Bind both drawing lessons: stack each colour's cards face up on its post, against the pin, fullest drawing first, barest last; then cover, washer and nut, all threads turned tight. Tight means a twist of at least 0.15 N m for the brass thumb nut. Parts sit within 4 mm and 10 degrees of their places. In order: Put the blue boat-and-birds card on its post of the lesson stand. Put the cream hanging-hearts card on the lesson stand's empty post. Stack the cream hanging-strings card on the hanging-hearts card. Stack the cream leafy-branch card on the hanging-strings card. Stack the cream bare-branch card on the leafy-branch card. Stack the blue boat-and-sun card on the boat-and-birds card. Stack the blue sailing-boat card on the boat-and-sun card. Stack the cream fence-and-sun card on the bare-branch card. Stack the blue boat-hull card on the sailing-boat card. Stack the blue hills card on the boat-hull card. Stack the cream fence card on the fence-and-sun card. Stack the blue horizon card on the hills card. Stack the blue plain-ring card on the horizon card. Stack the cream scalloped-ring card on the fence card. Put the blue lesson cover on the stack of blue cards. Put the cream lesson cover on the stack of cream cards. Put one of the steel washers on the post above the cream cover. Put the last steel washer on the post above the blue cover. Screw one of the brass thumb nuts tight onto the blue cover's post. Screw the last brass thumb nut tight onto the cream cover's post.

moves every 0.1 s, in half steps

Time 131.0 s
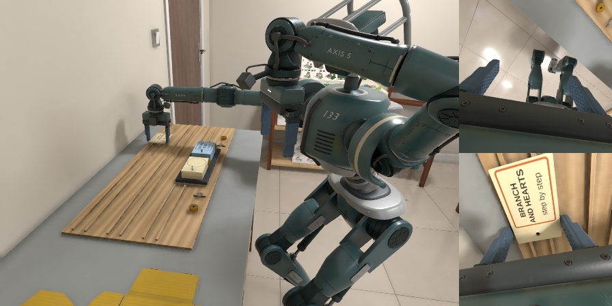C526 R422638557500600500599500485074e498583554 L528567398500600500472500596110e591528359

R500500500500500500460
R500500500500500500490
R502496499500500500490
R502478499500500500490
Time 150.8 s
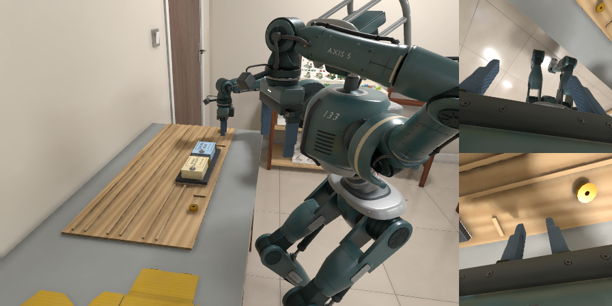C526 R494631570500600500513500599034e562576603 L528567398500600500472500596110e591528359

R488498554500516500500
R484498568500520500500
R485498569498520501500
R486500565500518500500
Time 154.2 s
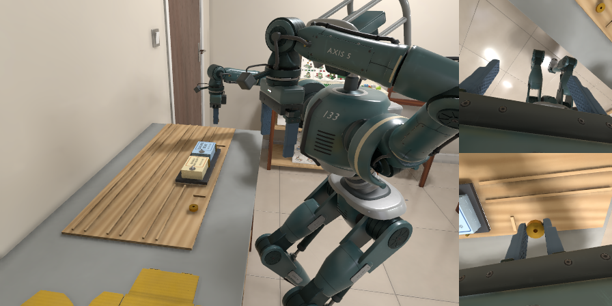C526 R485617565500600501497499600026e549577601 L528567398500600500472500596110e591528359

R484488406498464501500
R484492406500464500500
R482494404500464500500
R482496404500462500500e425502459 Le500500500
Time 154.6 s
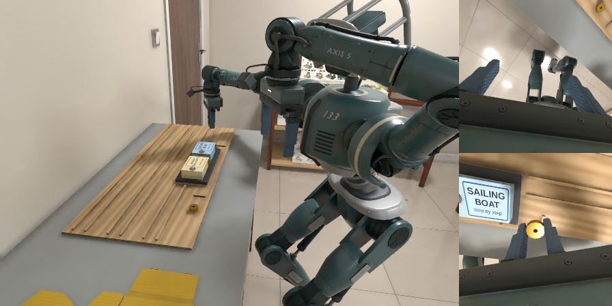C526 R481615544500600501470499595026e533579594 L528567398500600500472500596110e591528359

R483498402498464501500e425498453
R482498398498466501500e424502445
R482502398500468500500e422502439
R483502402500472500500
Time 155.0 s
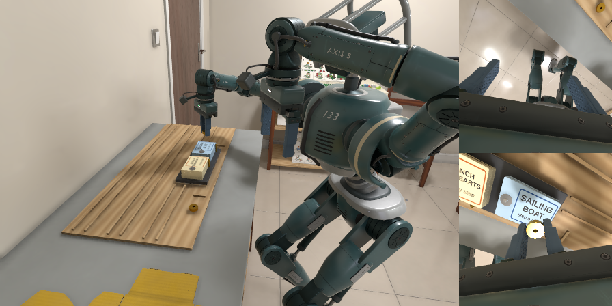C526 R477615522500600500446500584026e517579583 L528567398500600500472500596110e591528359

R487504424500480500500
R490508450498488501500
R495510474498494501500
R498504490
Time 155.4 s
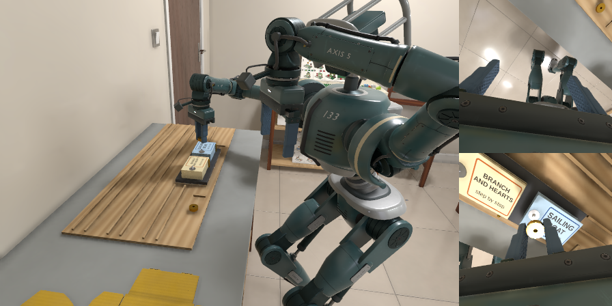C526 R475616510500600500438500578026e509580574 L528567398500600500472500596110e591528359

hold
hold
hold
hold
R502512499
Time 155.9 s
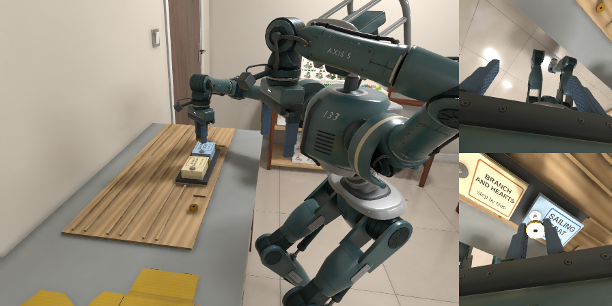C526 R475616510500600500437500578026e509580574 L528567398500600500472500596110e591528359

R502524499
R502530499
R500526500
R500520500
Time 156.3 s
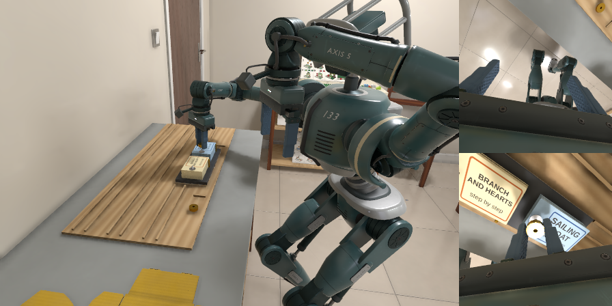C526 R475622510500600500438500578026e509582575 L528567398500600500472500596110e591528359

R500514500
R499510498
R500508500
R500510500
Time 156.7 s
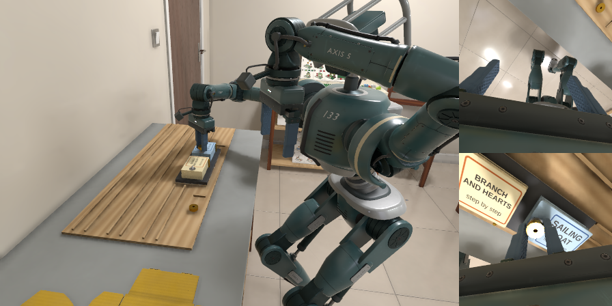C526 R475624510500600500438500578026e510583575 L528567398500600500472500596110e591528359

R500510500
R500506500
hold
hold
R500502500500544500500
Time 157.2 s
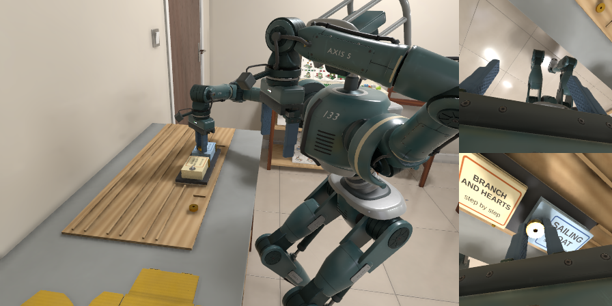C526 R475625510500600500437500578026e510583575 L528567398500600500472500596110e591528359

R500502500500588500500
R500502500499604498500
R500502500499606498500
R500502500499608498500e500496500
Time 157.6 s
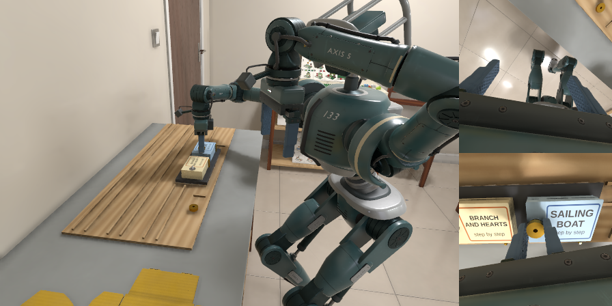C526 R475625510500600500503500600025e510584575 L528567398500600500472500596110e591528359

R500502500499606498500
R500502500499606498500
R500502500499606498500
R500502500500606500500
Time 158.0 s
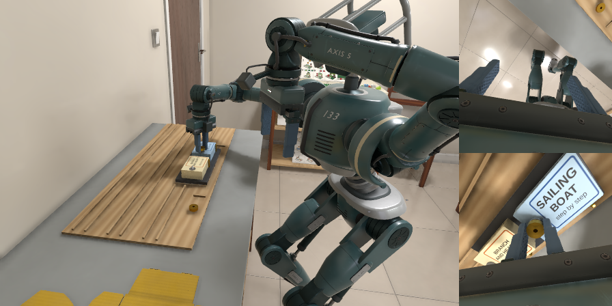C526 R475625510500600500573500568025e510583575 L528567398500600500472500596110e591528359

R500502500500606500500
R500502500499606498500
R500502500500606500500e501496502
R500502500500606500500
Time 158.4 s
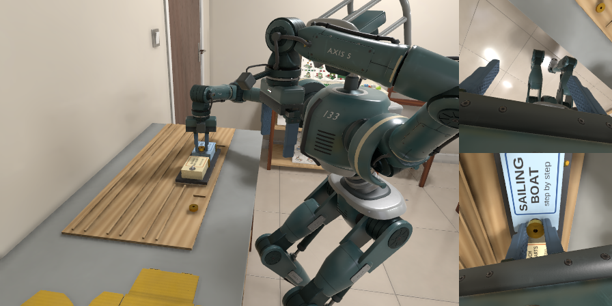C526 R475625510500600500600500496025e510583575 L528567398500600500472500596110e591528359

R500502500499606498500
R500502500500606500500
R500502500500606500500
R500502500499606498500
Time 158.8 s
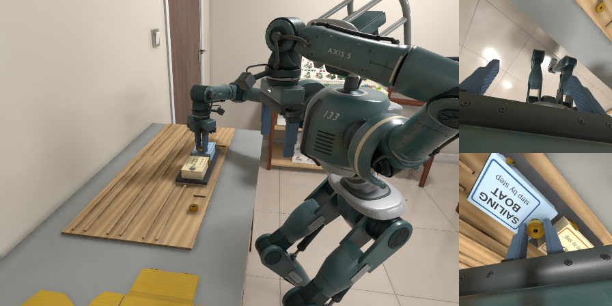C526 R475625510500600500568500426025e510583575 L528567398500600500472500596110e591528359

R500502500499606498500
R500502500500606500500e501494502
R500502500500606500500
R500502500497606499500
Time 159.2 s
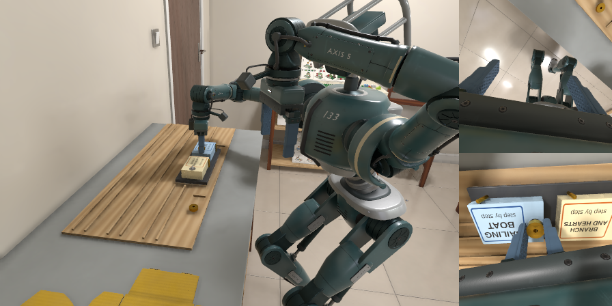C526 R475625510500600500495500400025e510583575 L528567398500600500472500596110e591528359

R500502500497606499500
R500500500500606500500
R500500500500606500500
R500500500499604498500
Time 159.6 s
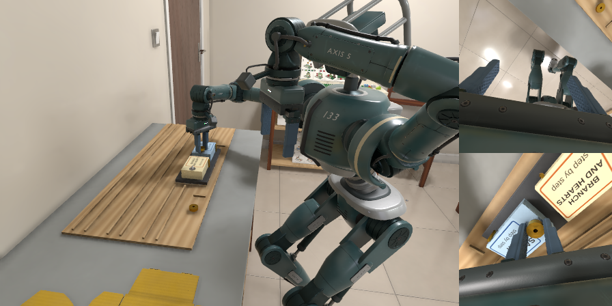C526 R475625510500600500426500433025e510583575 L528567398500600500472500596110e591528359

R500500500499606498500
R500500500500606500500
R500500500500598500500e500496500
R500500500500562500500
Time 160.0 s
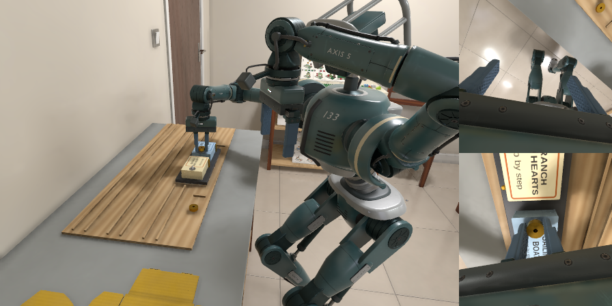C526 R475625510500600500400500503025e510584575 L528567398500600500472500596110e591528359

hold
R500500500500504500500
hold
hold
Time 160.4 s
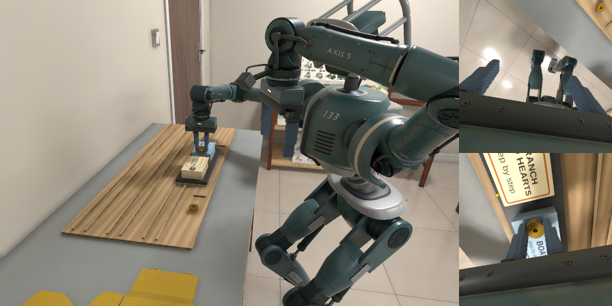C526 R475625510500600500401500513025e510583575 L528567398500600500472500596110e591528359

R500500500500488500510
R500500500500472500500
R500500500500438500500
R500500500500406500500
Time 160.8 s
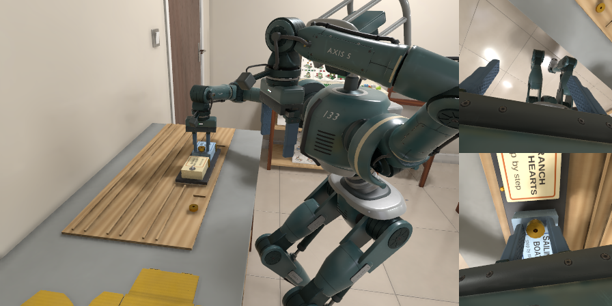C526 R475625510500600500401500489035e510584575 L528567398500600500472500596110e591528359

R500500500500392500500
R500500500500388500500
R500500500500388500500e501494502
R500502500500388500500
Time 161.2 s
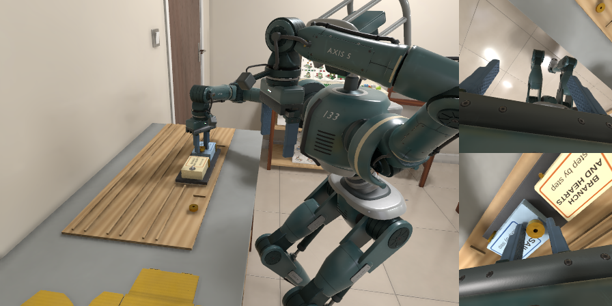C526 R475625510500600500440500420035e509583575 L528567398500600500472500596110e591528359

R500500500498388501500
R500500500498388501500
R500500500501388502500
R500500500501388502500
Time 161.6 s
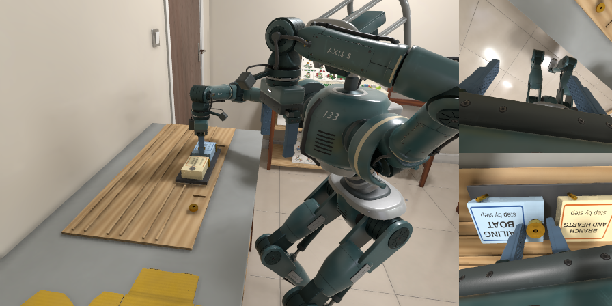C526 R475625510500600500518500402035e510584575 L528567398500600500472500596110e591528359

R500500500500388500500
R500500500500388500500e501494502
R500500500500388500500
R500500500501388502500
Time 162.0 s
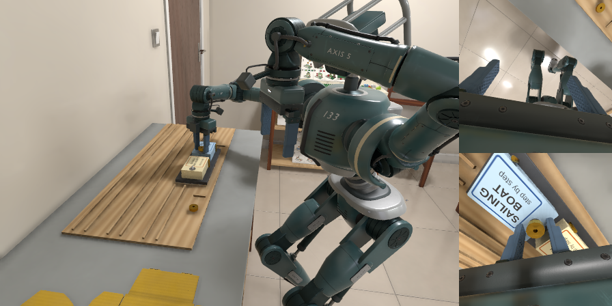C526 R475625510500600500585500448035e510583575 L528567398500600500472500596110e591528359

R500500500500388500500
R500500500500386500500
R500500500500388500500
R500500500500388500500
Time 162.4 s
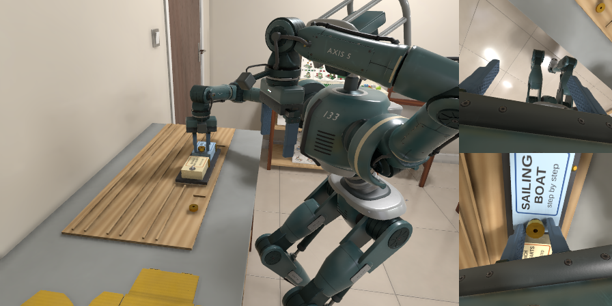C526 R475625510500600500596500528035e510584575 L528567398500600500472500596110e591528359

R500500500500388500500e501494502
R500500500500388500500
R500500500500390500500
R500500500500388500500
